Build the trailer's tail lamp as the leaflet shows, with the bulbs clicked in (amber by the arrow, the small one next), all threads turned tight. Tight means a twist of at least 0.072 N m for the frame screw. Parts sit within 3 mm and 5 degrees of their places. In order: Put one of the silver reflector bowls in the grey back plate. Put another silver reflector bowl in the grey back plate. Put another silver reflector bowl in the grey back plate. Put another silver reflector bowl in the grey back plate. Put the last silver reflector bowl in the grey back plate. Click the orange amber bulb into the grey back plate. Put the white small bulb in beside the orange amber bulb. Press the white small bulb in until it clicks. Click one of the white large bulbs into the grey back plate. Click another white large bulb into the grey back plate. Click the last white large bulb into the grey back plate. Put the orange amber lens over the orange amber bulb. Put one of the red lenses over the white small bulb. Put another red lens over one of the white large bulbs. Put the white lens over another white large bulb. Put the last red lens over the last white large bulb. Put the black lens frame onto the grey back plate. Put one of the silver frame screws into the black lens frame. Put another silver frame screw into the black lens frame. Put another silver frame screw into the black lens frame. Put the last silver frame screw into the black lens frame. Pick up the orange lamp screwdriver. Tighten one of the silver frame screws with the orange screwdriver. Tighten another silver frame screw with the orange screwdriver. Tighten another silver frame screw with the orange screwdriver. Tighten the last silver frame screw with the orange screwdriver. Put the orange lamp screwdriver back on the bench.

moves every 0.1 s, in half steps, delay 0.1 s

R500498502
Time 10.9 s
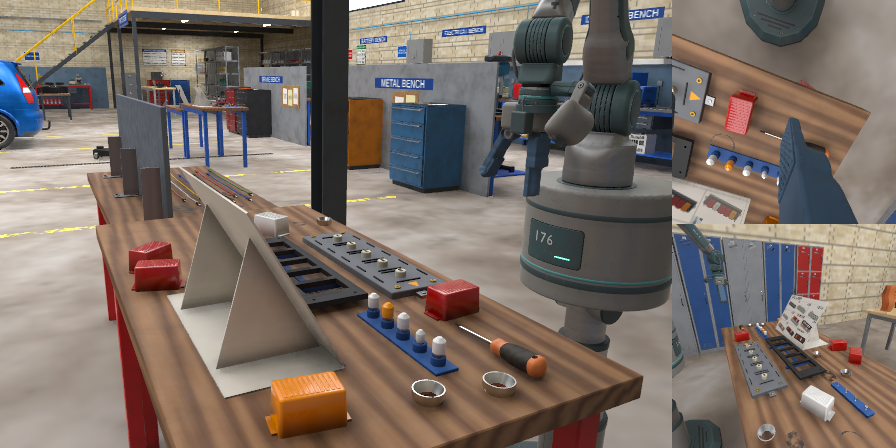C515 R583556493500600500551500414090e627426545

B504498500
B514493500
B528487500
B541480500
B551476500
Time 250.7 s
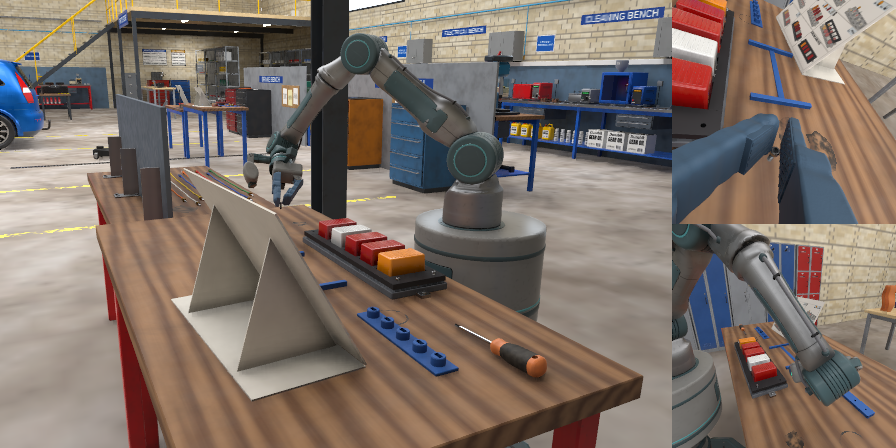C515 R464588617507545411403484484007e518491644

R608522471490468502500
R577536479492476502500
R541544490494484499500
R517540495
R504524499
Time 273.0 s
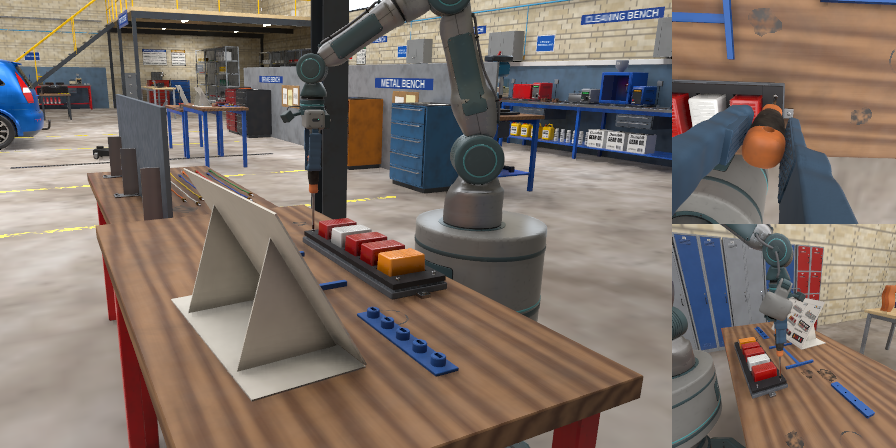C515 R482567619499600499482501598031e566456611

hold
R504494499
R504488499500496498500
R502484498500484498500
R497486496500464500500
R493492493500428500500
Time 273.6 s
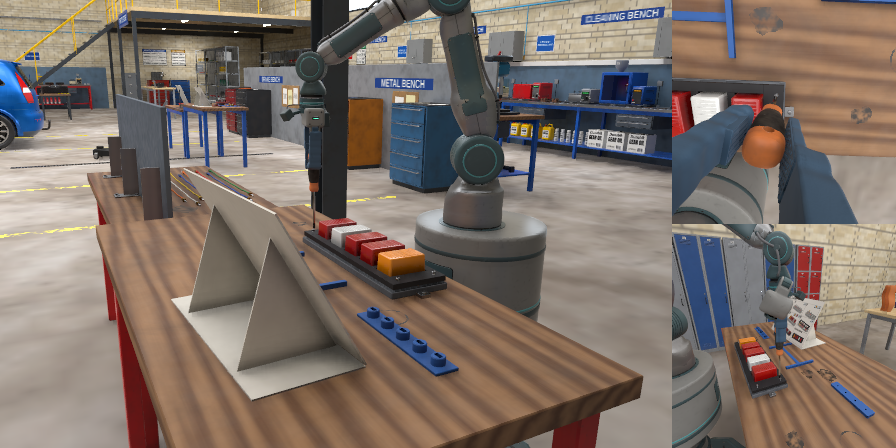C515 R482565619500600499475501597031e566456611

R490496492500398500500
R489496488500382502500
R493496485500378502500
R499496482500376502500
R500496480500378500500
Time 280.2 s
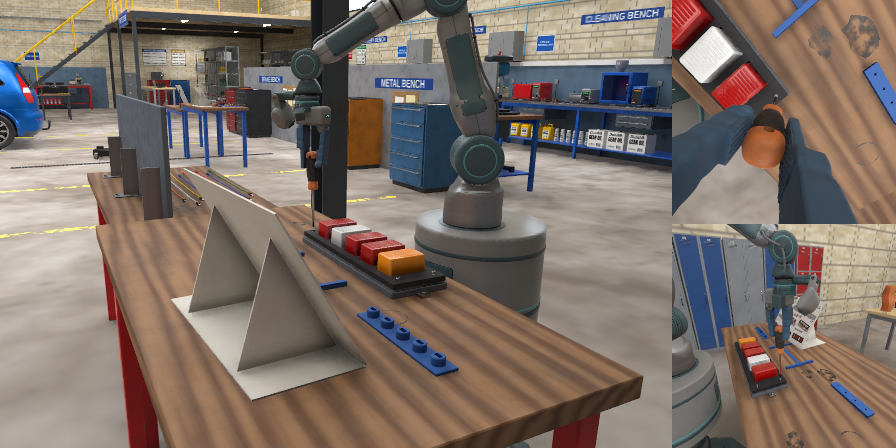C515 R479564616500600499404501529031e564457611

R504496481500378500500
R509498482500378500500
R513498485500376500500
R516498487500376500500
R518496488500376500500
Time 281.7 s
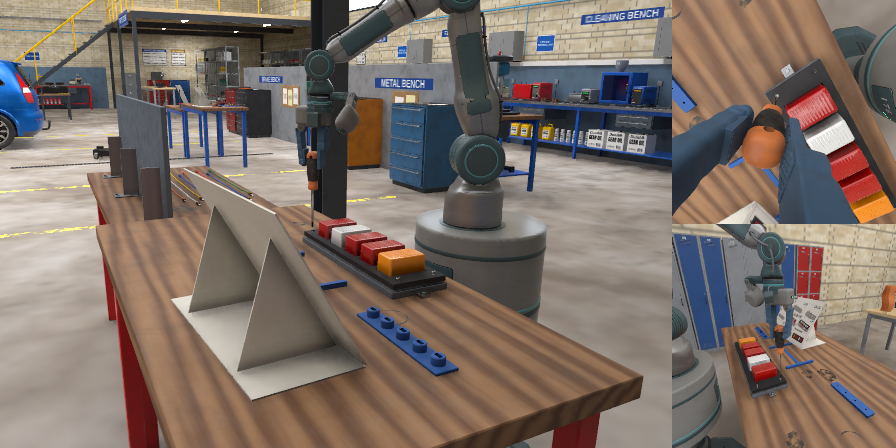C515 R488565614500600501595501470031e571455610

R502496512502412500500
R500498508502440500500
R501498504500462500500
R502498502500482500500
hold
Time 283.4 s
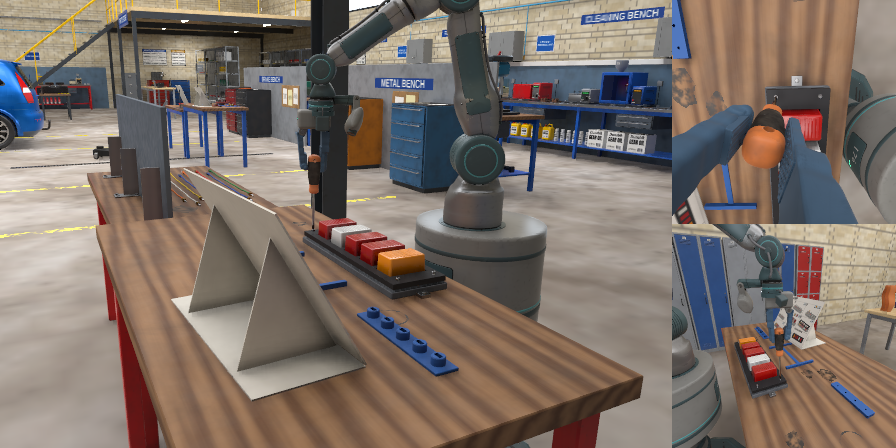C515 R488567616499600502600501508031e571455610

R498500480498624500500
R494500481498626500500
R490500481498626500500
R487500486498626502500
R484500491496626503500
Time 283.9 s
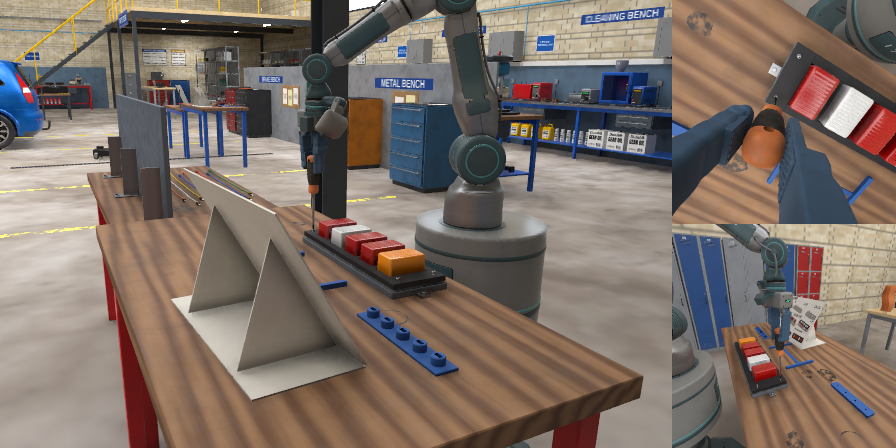C515 R486567611502600502545501410031e568456609

R483500497498626502500
R482500501498626502500
R485500505501626504500
R485500509501626504500
R488500512501626504500
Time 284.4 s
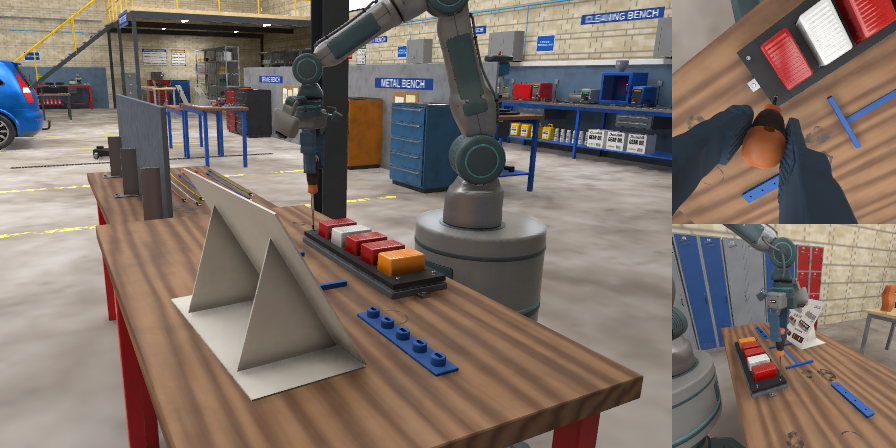C515 R482567611503600500449501414031e564457610

R491500516500626502500
R494500520502626502500
R498500521502626500500
R504500522502626500500
R508500519502626500500
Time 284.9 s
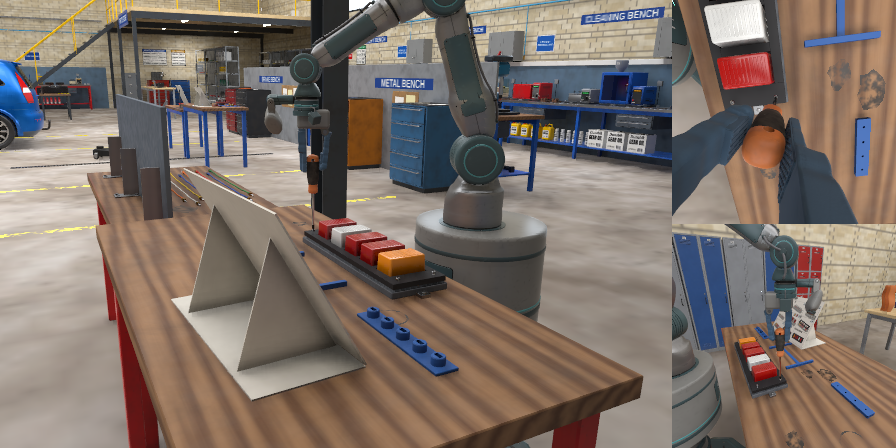C515 R480567616500600497402501517031e563457611

R514500518504626499500
R515500515502626498500
R519500513502622498500
R516500509502600498500
R511498504502572498500
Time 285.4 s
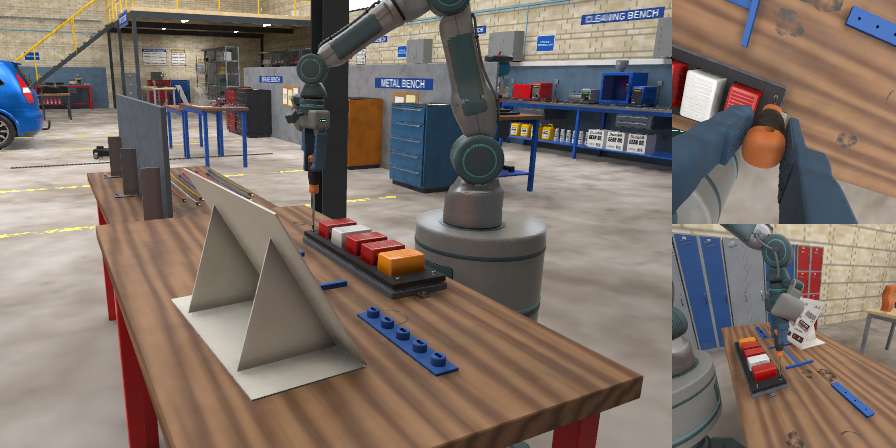C515 R482567619498600498459501591031e566456612

R504492501502540498500
R500486500502512498500
R498484498500486500500
R497488496500464500500
R495492493500430500500
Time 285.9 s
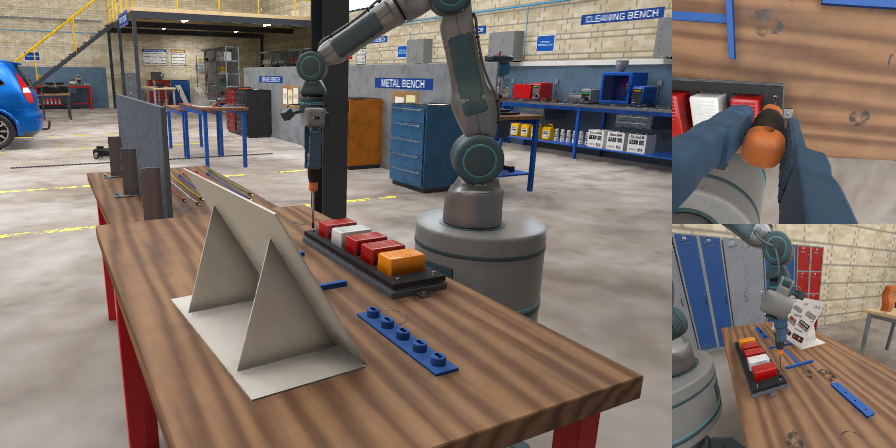C515 R482565619499600498475501597031e566456611

R490494490500398500500
R489496486500380500500
R493498485500378500500
R499498482500378500500
R502496481500378502500
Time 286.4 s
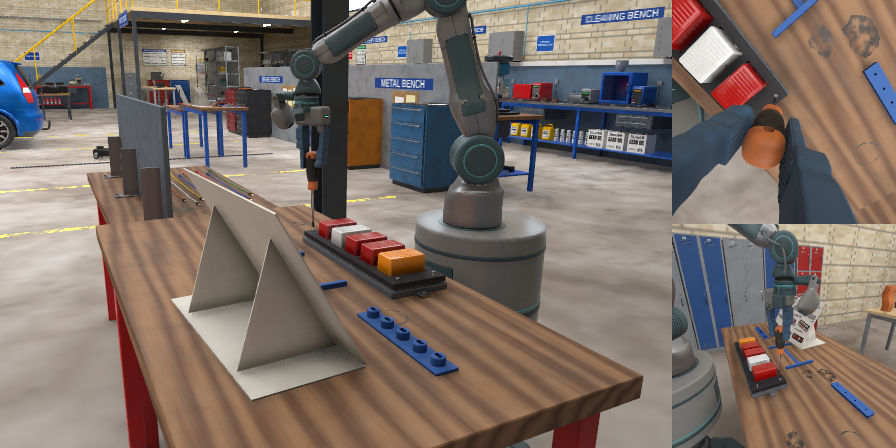C515 R479565617501600498408501539031e563457611

R504496481500378502500
R509496482500378500500
R513498485500376498500
R516498487500376498500
R518496488500378500500
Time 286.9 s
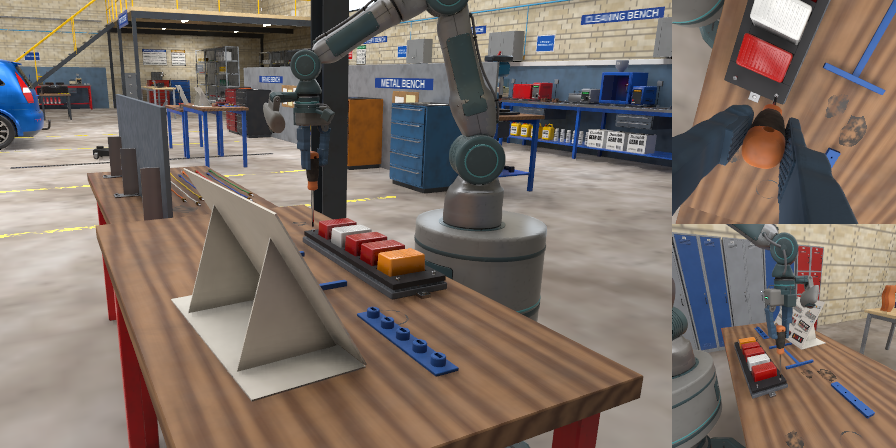C515 R481565612502600500422501437031e564457610

R519496492500378500500
R520496496500376498500
R520498500500376498500
R519496504500376500500
R520498508500378500500
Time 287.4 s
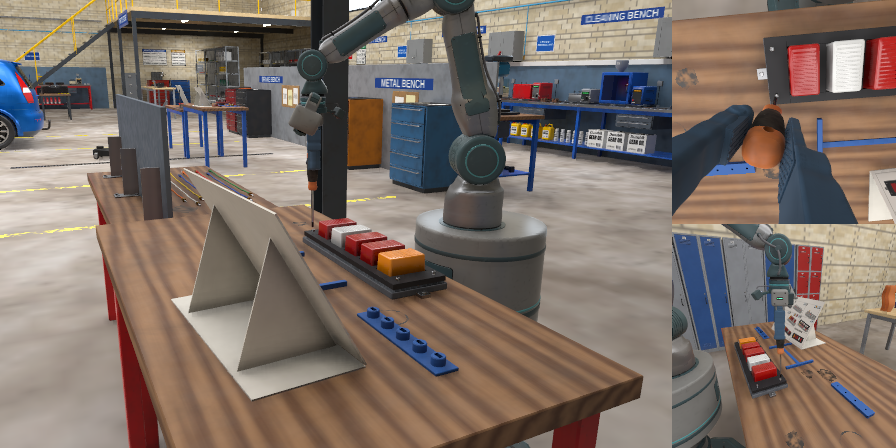C515 R485565611501600501530501405031e568456609

R516498511502378500500
R513496514502378500500
R509496517502376500500
R507498517502378498500
R505498515502394500500
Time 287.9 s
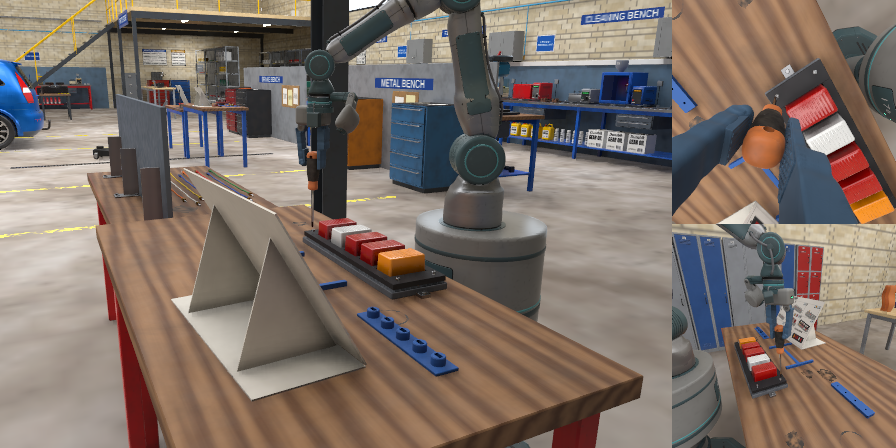C515 R488565615499600502596501470031e571455610

R502498512502414500500
R502496508500440500500
R501496506500462500500
R500496502500482500500
hold
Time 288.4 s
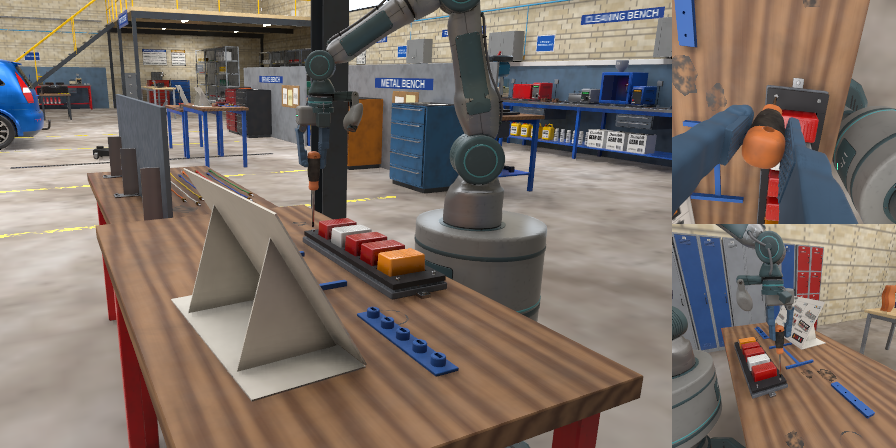C515 R488565617499600501596501528031e572455610

hold
R504498499500500502500
hold
hold
hold
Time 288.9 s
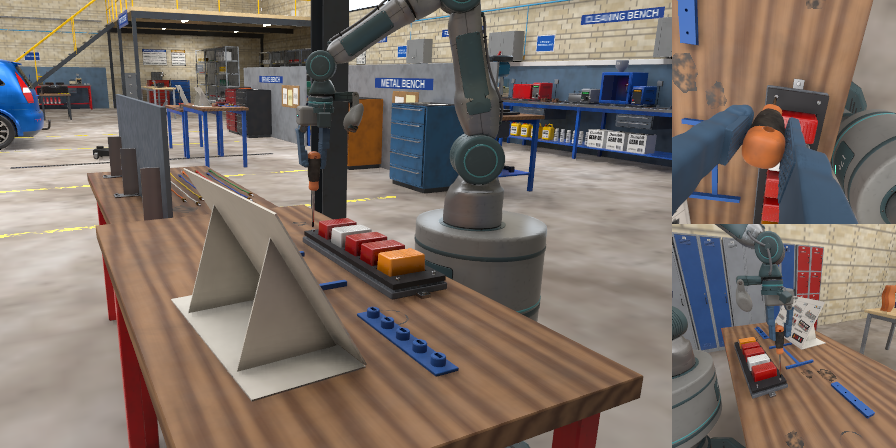C515 R488565617498600501596501530031e572455610

R502500500
R502506502
R502508502
R504508499500504500500
R507506497500522500500
R509504492500548500500
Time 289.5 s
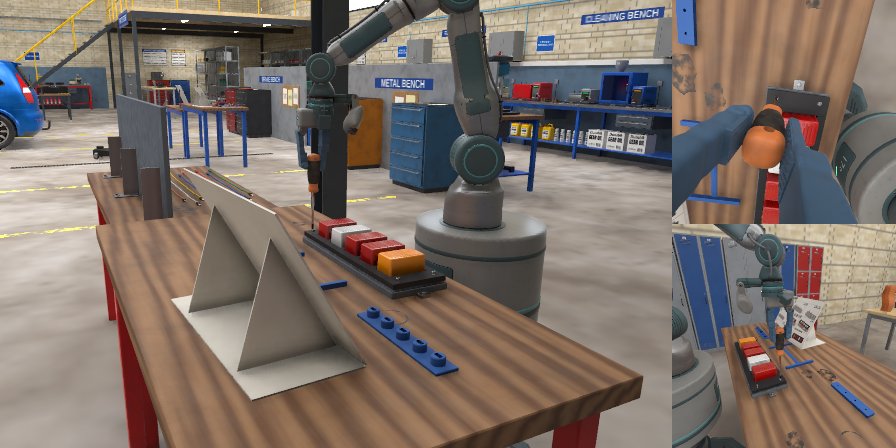C515 R487566617498600501596501529031e571455610

R508506486498582500500
R504506481498610498500
R500506478498624498500
R494506479498626500500
R491506483496626501500
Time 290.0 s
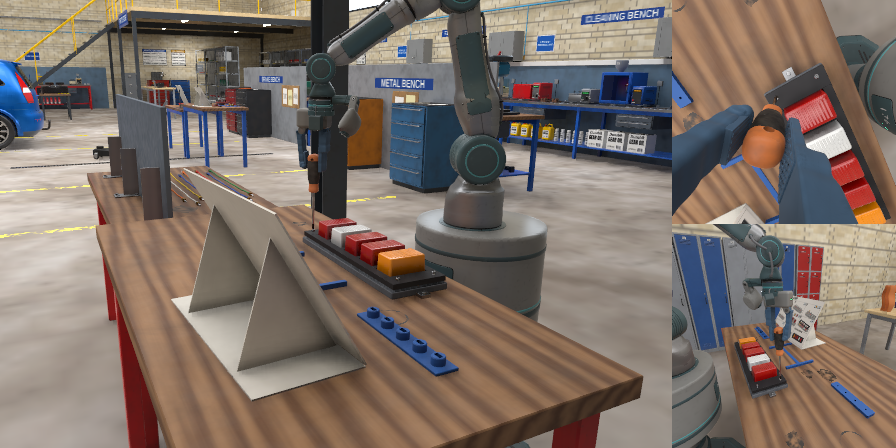C515 R488566613500600504585502448031e570455609

R488506488494628503500
R484506491496628503500
R483506495498628502500
R482506499498626502500
R483506505499626504500
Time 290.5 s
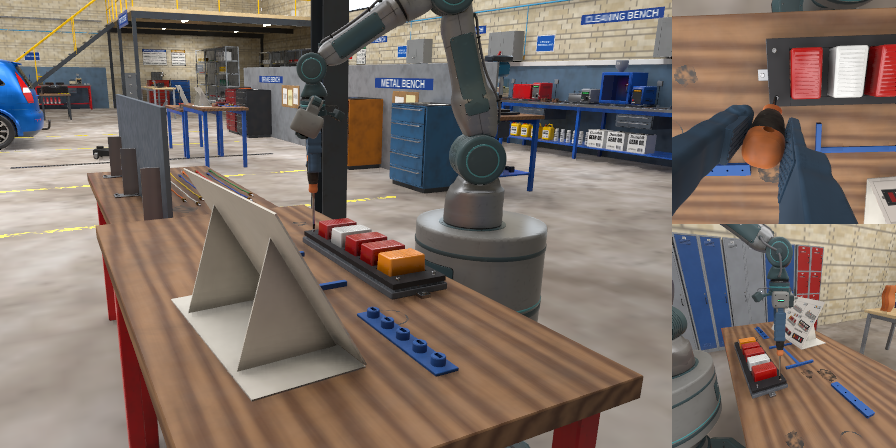C515 R484566611503600502491502400031e564457609

R485506509499628504500
R489506514501628504500
R491506516501628504500
R496506519503626504500
R500506520502626502500
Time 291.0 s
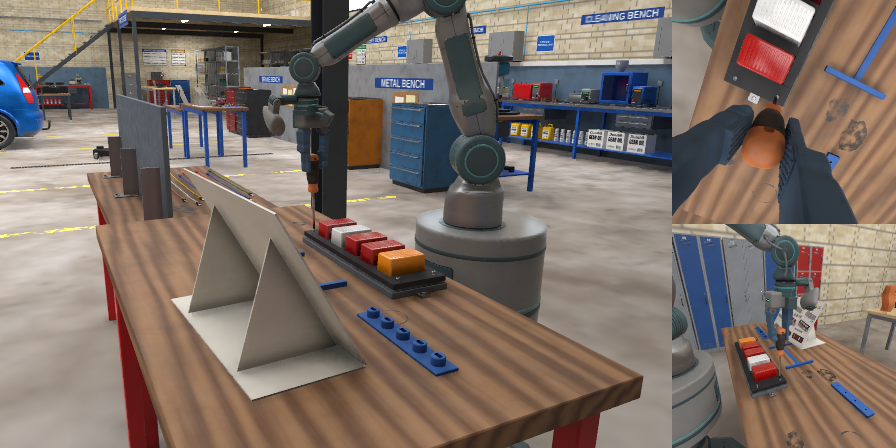C515 R480566613503600498412502453031e562457610

R504506522502628502500
R508506519502628502500
R512506518502628502500
R515506515502628500500
R517506513502622500500
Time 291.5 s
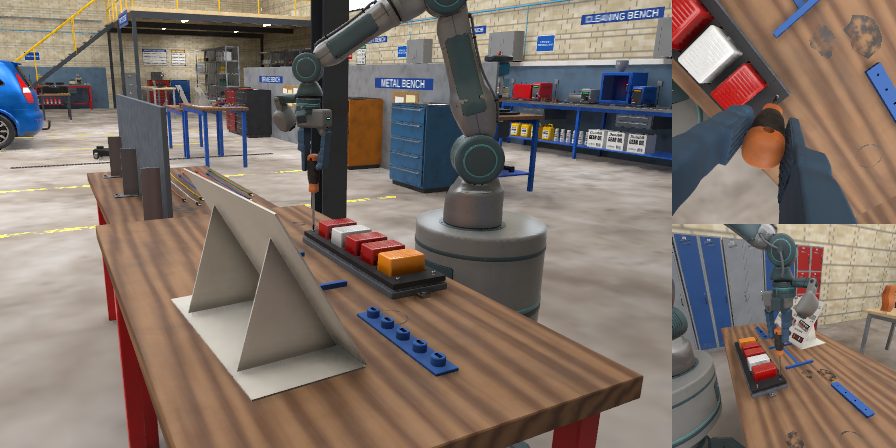C515 R480566618500600497418502558031e564457611

R516506507502600500500
R511504504502574500500
R504498501502542500500
R500492500502514500500
R498488500502488500500
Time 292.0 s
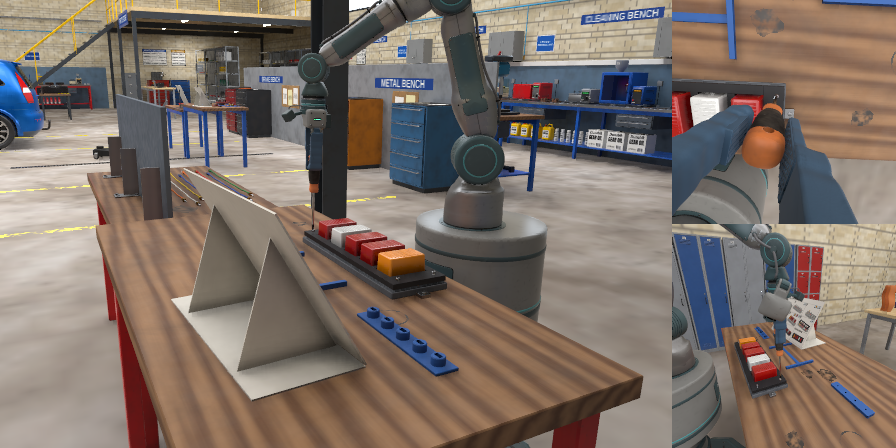C515 R483566619499600498481502598031e566456612

R498486498500464500500
R493492493500430500500
R490496490500398500500
R491498485500382500500
R493496483500378502500
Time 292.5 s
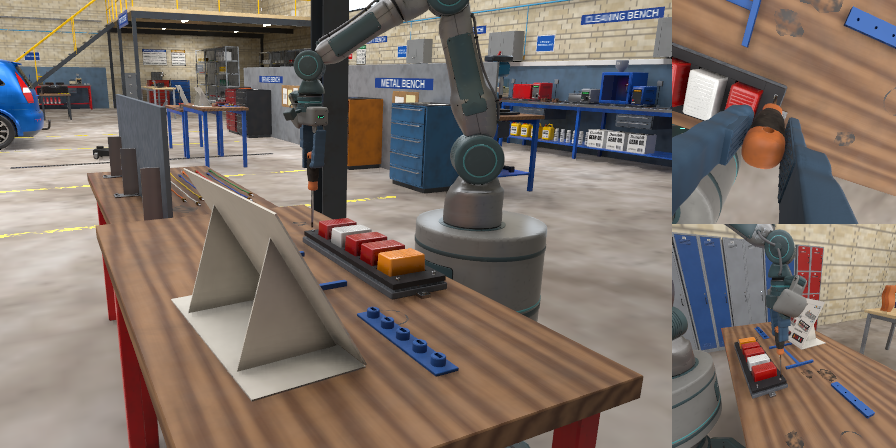C515 R480565618500600498433502574031e564457611

R499496482500378502500
R502496481500378500500
R505498483500376500500
R507498482500376500500
R513498483500378500500
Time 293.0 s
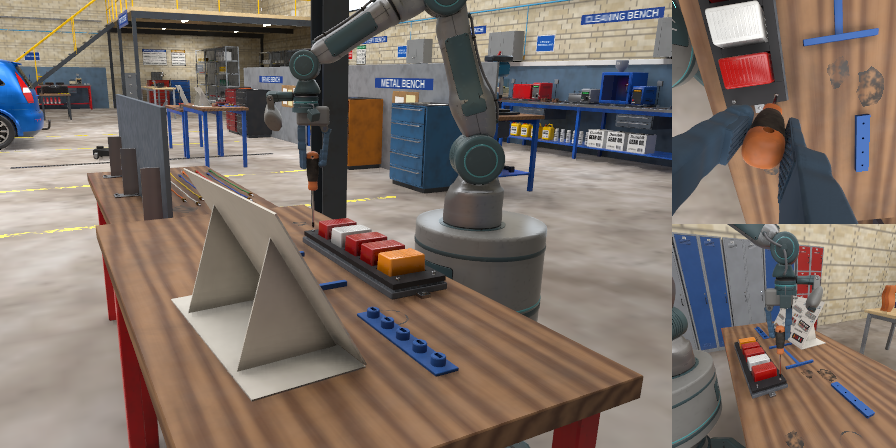C515 R479565614501600499401501486031e563457610

R515496485500378500500
R518496488500376500500
R519496494500376498500
R522498498500378498500
R520498500500378498500
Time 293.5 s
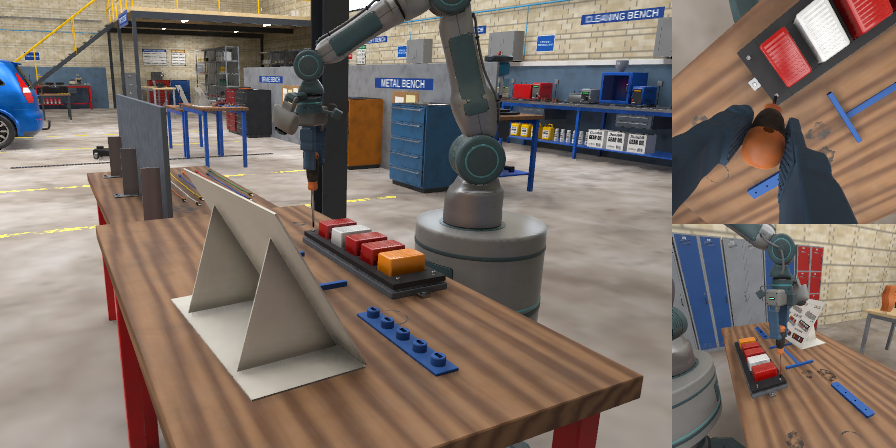C515 R483565611502600500466501406031e566456609

R519496504500376500500
R518496507502376500500
R516498511502378500500
R515498513502378500500
R511496516500376500500
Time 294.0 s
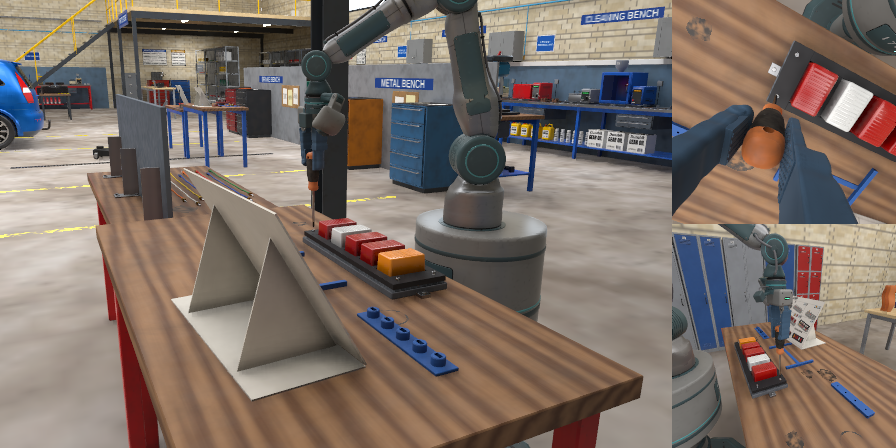C515 R487565613501600502567501425031e570455609

R507496517500378500500
R503498516502394500500
R500498512502414500500
R502498508502440500500
R501496506502462500500
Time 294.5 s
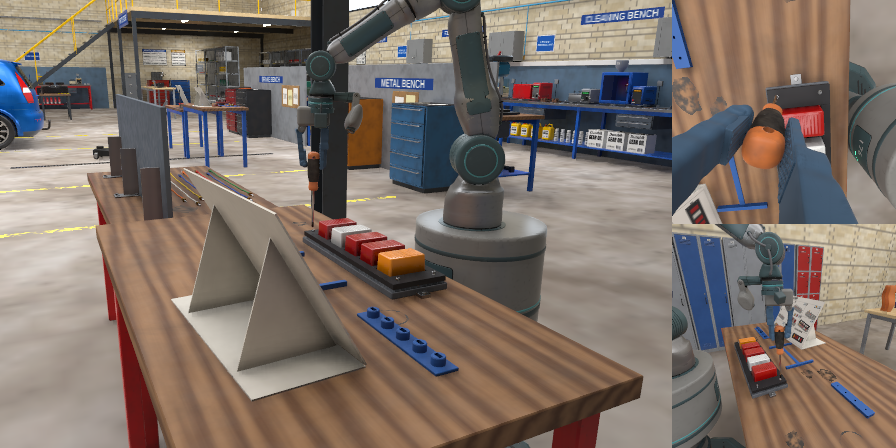C515 R488565616499600501599501512031e572455610

hold
R502496500500494500500
hold
hold
hold
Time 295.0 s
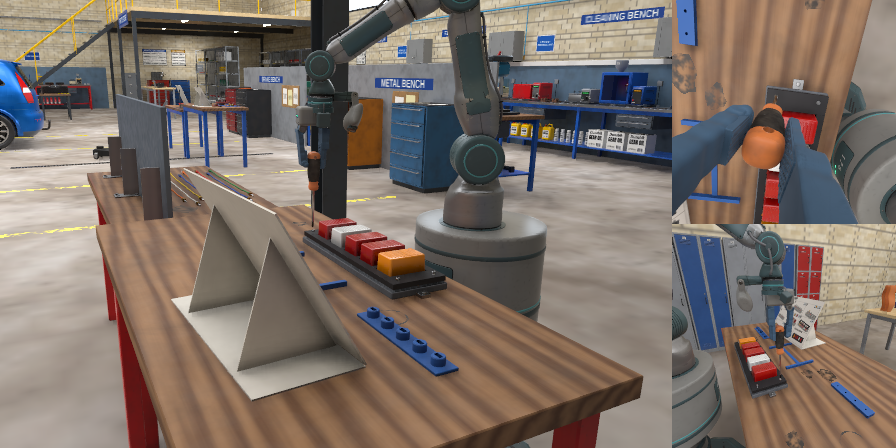C515 R487565617499600502596500529031e571455610

R504502497
R505506495
R505508495
R504508497498502502500
R506506497498522502500
R507504493500548500500
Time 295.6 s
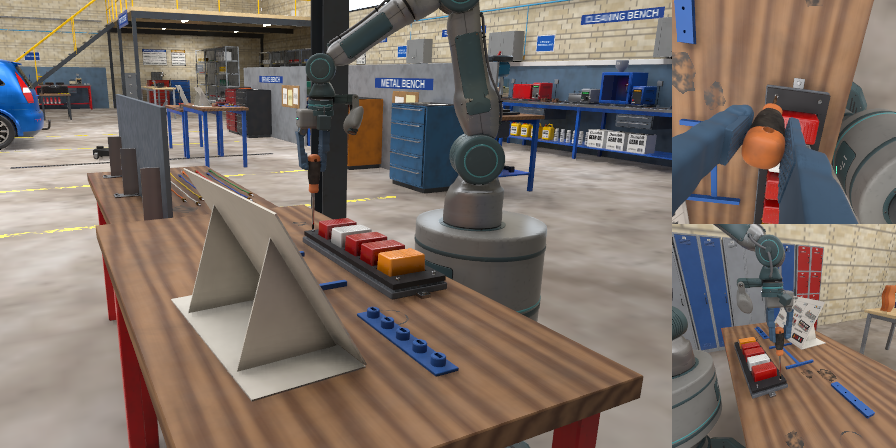C515 R488567616499600501596501528031e571455610

R504502489500584500500
R501500485498610500500
R499500484498624500500
R497500484498626502500
R493500487498626502500
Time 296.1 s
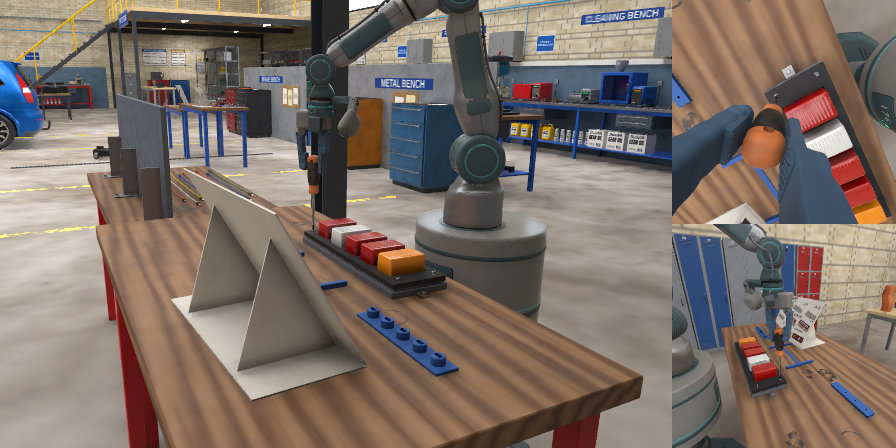C515 R488567614500600502590501457031e570455610

R490500490498626502500
R486500492498626502500
R487500494500626502500
R485500499500626502500
R486500503500626502500
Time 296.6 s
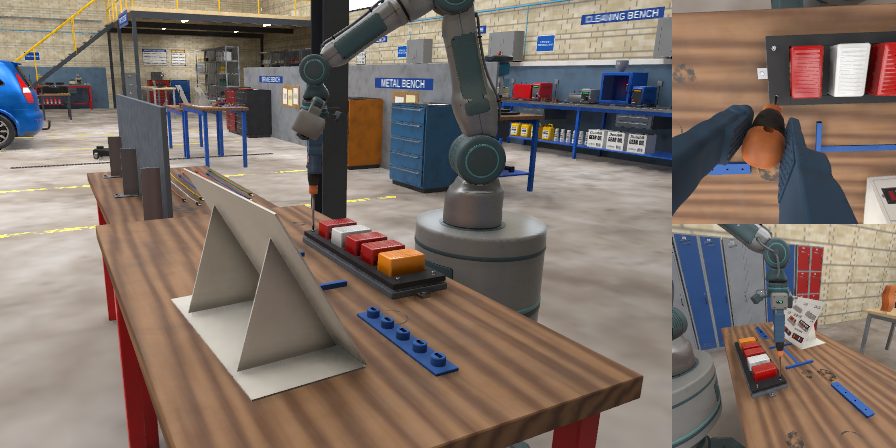C515 R484567611501600501502501400031e567456609

R487500507500626502500
R488500511500626502500
R490500514500628502500
R493500516500628500500
R498500519502626500500
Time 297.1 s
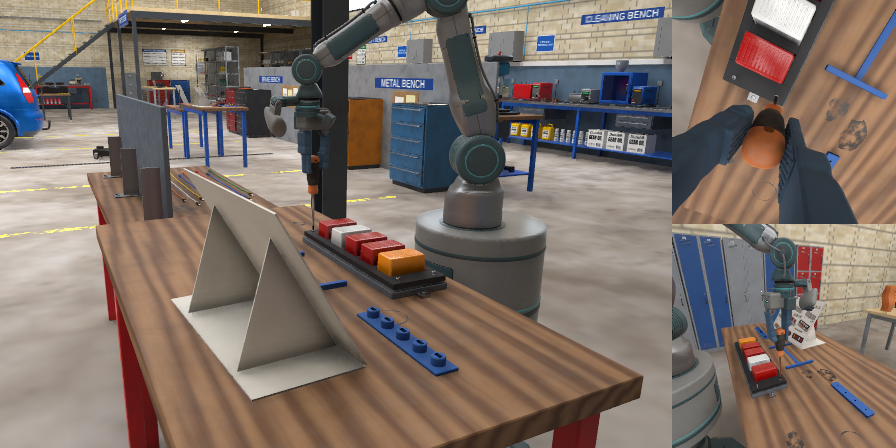C515 R480567613501600500412501453031e563457610

R499500518502626500500
R506500519502626500500
R510500519502626500500
R514500518502626500500
R515500515500622498500
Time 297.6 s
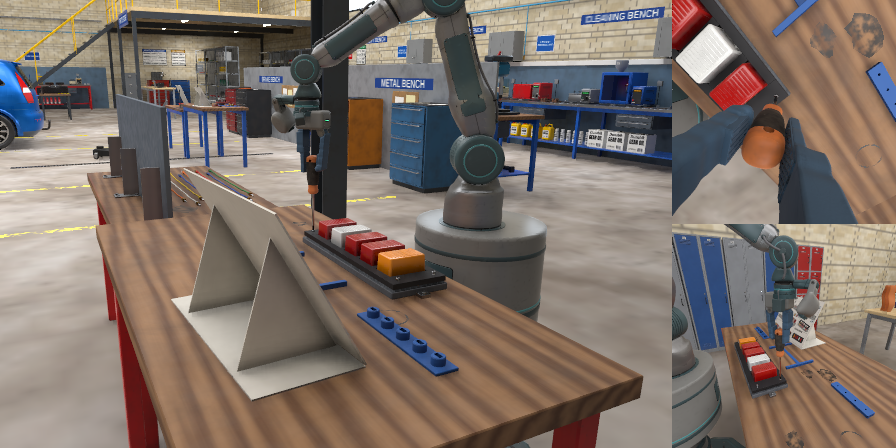C515 R480567618501600498425501566031e563457611

R516500511500602498500
R513498506502574500500
R508492500502540500500
R504488499502512498500
R500484500502486498500
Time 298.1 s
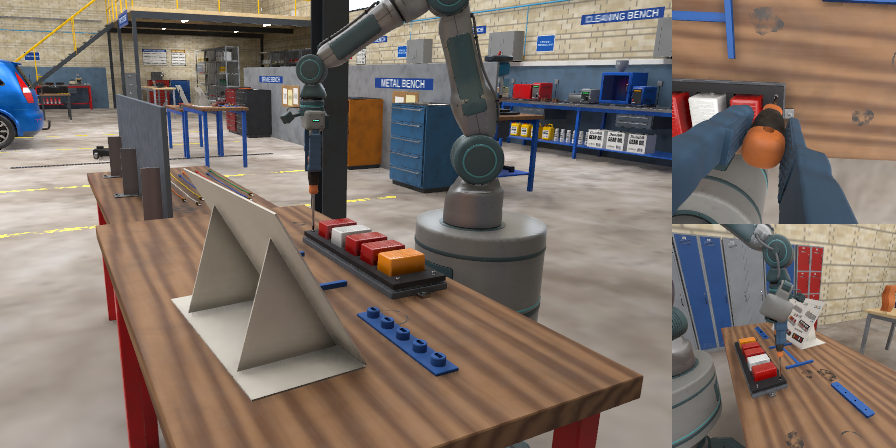C515 R482567619500600498481502598031e565457612

R498486498500464500500
R495492493500430500500
R492496489500398500500
R491498485500380500500
R493496483500378502500
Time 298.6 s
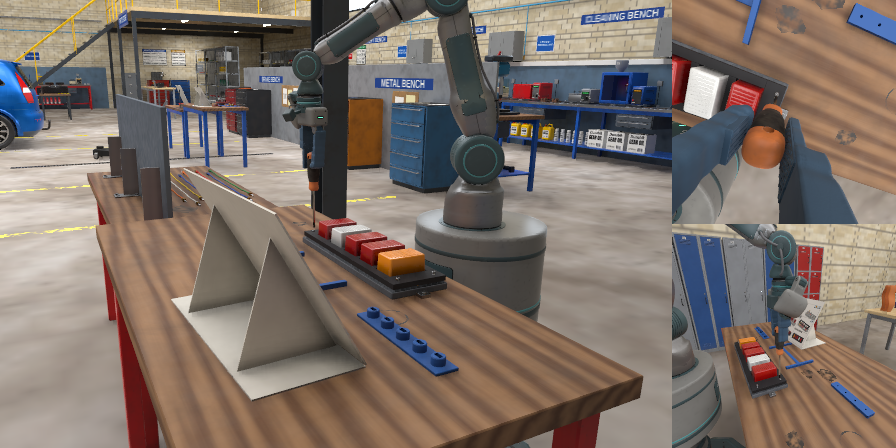C515 R481565619502600499440502580031e564457611

R497496482500378502500
R501496482500378500500
R505496483500378500500
R509498482500378500500
R513496483500376500500
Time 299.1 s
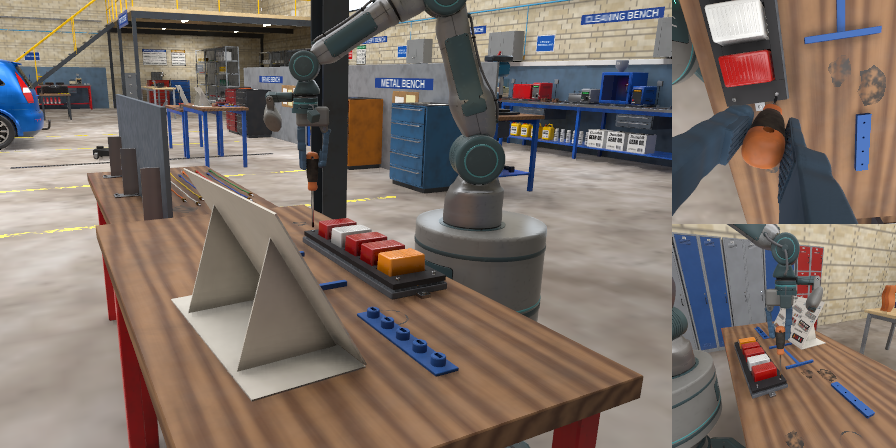C515 R479565614501600501403501475031e563457610

R516496487500376498500
R517496491500378498500
R519498492500378500500
R522498496500376500500
R522496500500376500500
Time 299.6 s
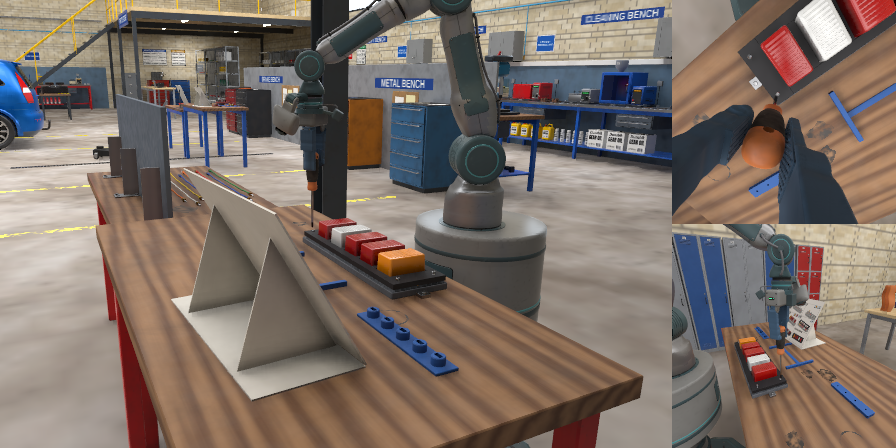C515 R483565611500600501476501403031e568456609

R519496504500378498500
R518498509502378498500
R516498511502376500500
R515498513502376500500
R511496516500376500500
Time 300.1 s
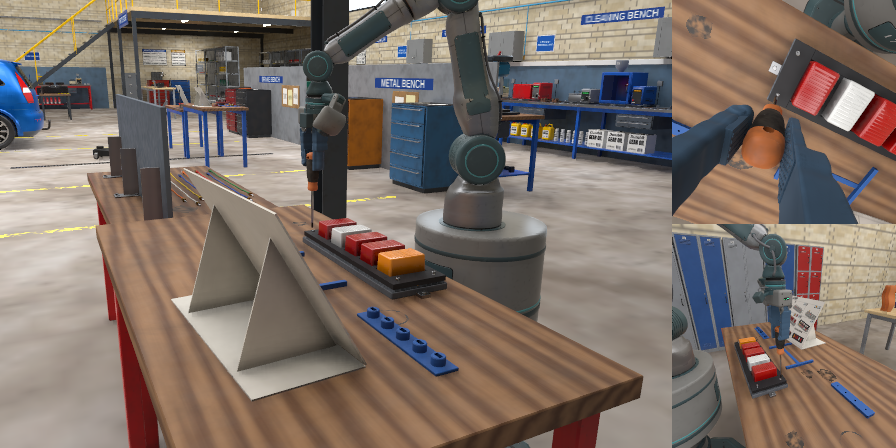C515 R487565613499600501567501426031e571455610

R505496517502380500500
R503496516502394500500
R500498512502414500500
R500498508500440500500
R501498504500462500500
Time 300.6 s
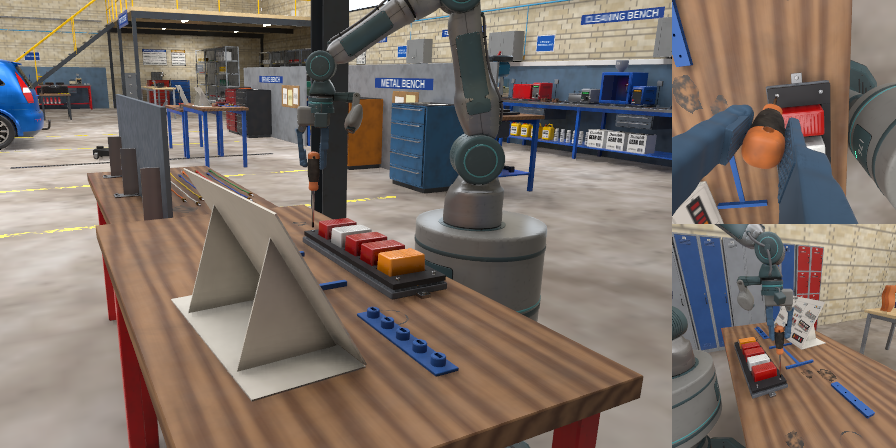C515 R488565617499600500599501512031e572455610

R502496502500482500500
hold
hold
hold
R502502502
R503506504
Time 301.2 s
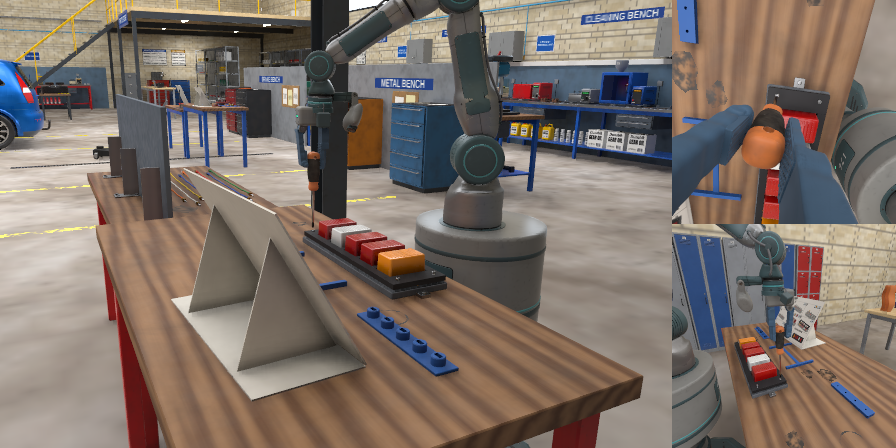C515 R487565617499600499596501530031e571455611

R504510501
R504508499500502502500
R507506497500522502500
R509502494500548502500
R508502488500574500500
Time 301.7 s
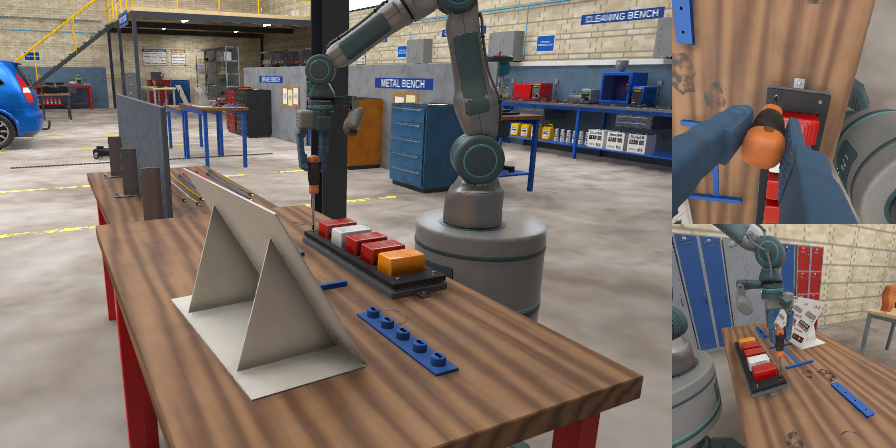C515 R488567617499600499597501525031e570455611

R505500485500592500500
R503500483500602500500
R499500482500606500500
R495500485500606500500
R493500487498604500500
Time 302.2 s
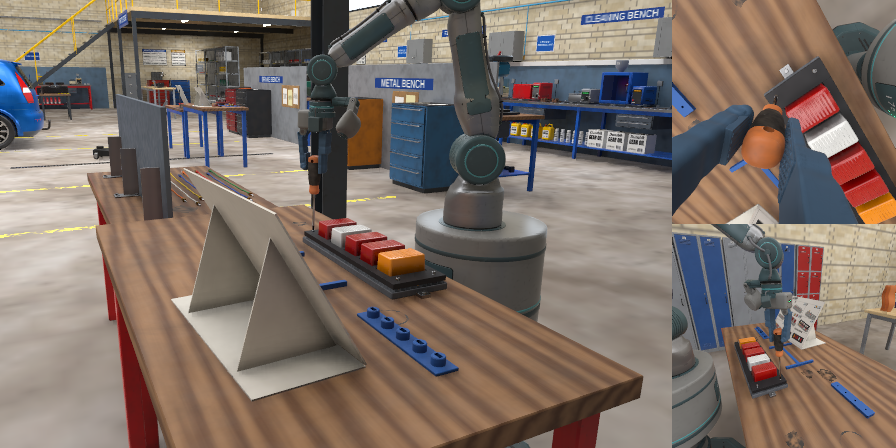C515 R488567613499600502581502441031e570455610

R492500489498604500500
R490500492498604502500
R487500494500604500500
R487500496500602500500
R488500500500586500500
